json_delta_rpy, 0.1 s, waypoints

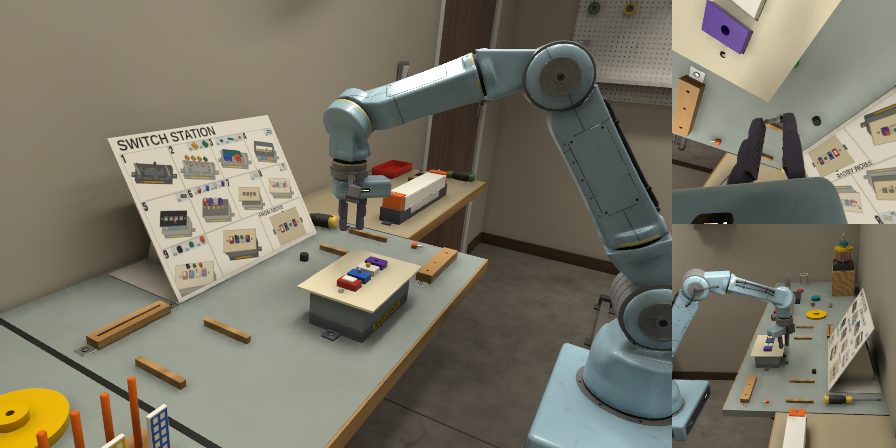R 568 148 119, 0 0 -100, 66 75 0, 21. Camera 125 903 437, 49 -80 -34, -84 -54 5

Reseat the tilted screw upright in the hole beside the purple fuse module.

{"arm": {"position": {"x": 12.4, "y": -1.7, "z": -45.2}, "rotation": {"roll": -0.4, "pitch": -0.4, "yaw": 4.6}, "grip": 0.21}}
